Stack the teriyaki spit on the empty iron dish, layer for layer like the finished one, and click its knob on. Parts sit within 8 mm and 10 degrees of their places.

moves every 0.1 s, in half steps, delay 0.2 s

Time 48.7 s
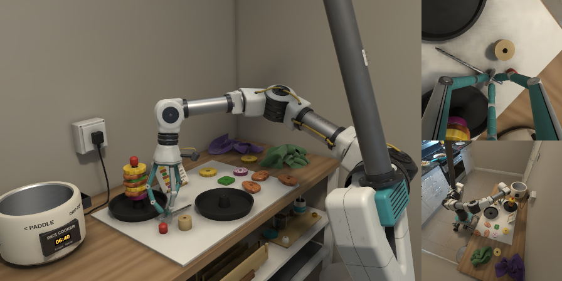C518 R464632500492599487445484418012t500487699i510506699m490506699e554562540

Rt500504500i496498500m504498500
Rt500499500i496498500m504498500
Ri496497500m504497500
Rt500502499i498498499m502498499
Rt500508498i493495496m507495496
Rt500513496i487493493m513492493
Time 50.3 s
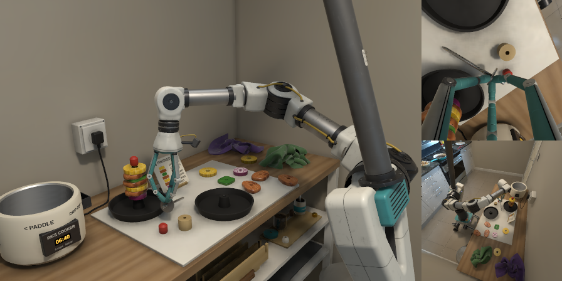C518 R465621501492599487474485405000t500492699i504503699m496503699e555559540

R541482521509396513500
R543488521509396513500
R545494522510396512500e534514530
R545494522509396513500
R545494522509396513500
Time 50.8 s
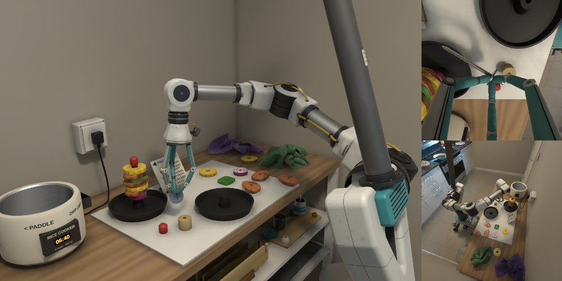C518 R473617505491599487542491410000t500492699i504503699m496503699e561561545

R545494522509396513500
R545496522509396513500
R545496522509398513500
R545496522506398514500
R544496524492402521500
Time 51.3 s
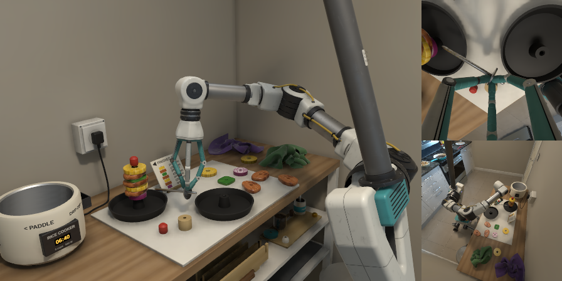C518 R481617510492599487591502458000t500492699i504503699m496503699e568564551

R542498528478404527500
R541498529464408531500
R542498532460412536500e570588548
R541498529459416542500e566590542
R539500529460418549500e567592536
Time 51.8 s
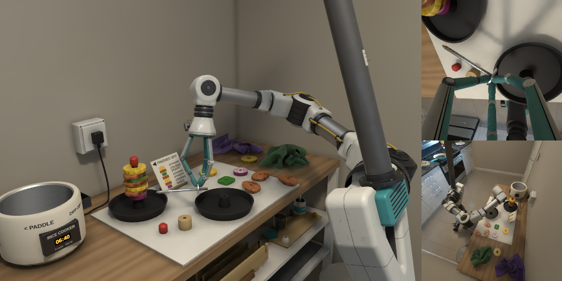C518 R489617514489596474598515514000t500492699i504503699m496503699e578573559

R539502529459420555500
R539502529461424561500
R539502529461428565500
R542502528461434570500
R543504530457442572500
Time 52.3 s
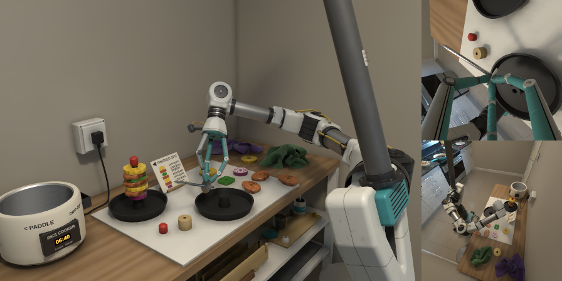C518 R497616519484577439562556554000t500492699i504503699m496503699e590591566

R545508531452454570500
R548518533445470556500
R547528530441484538500
R538534523454494520500e541574489
R523534512471498508500e524546492
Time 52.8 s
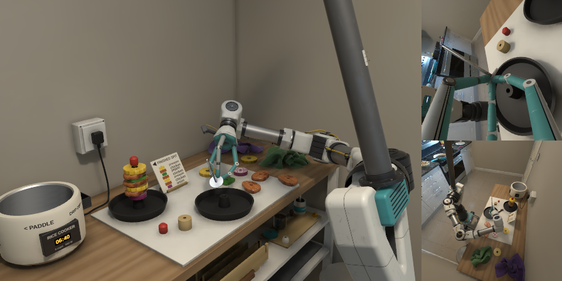C518 R505616523481546413512589544000t500492699i504503699m496503699e601610567

R510522503
R504512497
hold
hold
hold
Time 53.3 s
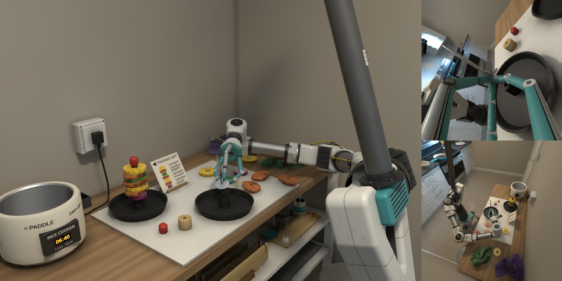C518 R509620525480529406506596529000t500492699i504503699m496503699e607619566

R501504494
R500512491
R503516486
R502516483
R502512483
R503512486
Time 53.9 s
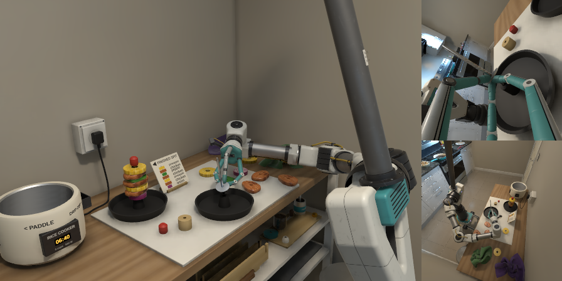C518 R509622524480529406507596529000t500492699i504503699m496503699e607620566

R504510497
R504508506
R504508511502500501500
R504510511504500500500
R504512506507498499500t500511496
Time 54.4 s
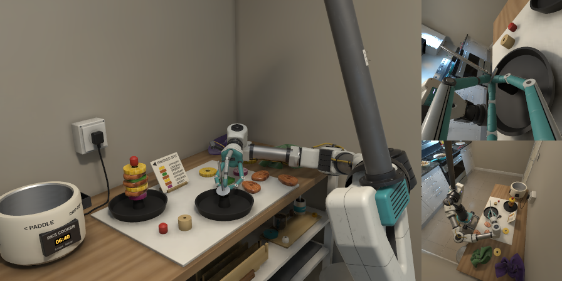C518 R509625524480529406506596529000t500492699i504503699m496503699e608622565

R503514504507500499500
R502510501505500498500
hold
R499502497503500499500
hold
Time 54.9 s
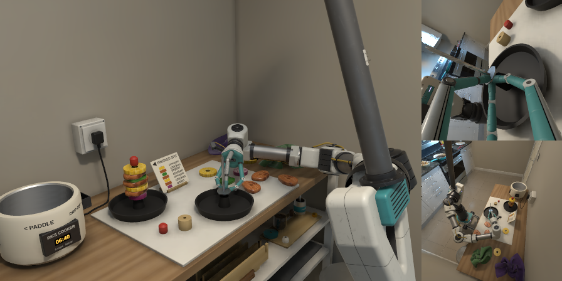C518 R510628525480532407507595532000t500492698i504503699m496503699e608621565

hold
R502502501504500500500m514491493
R503504508507500499500t500506498i493495496m508495496
R506496523510500498500t500496500i504501499m496501499
R510482538515500496500t500489501i512505500m489505500
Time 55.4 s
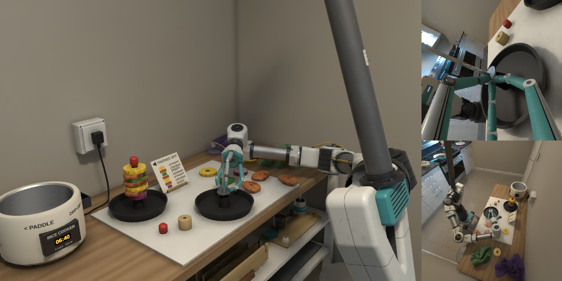C518 R510628526481534408507594533000t500492698i504504699m496504699e608621566

R514456556528500494500t500489501i512505501m488505501
R518436567545500491500t500497501i505502501m495503501
R521432584560500487500t500497500i504503500m496503500
R525440597570500486500t500492500i507504500m493504500
R530466611575500484500t500486500i512507500m487507500e483390507
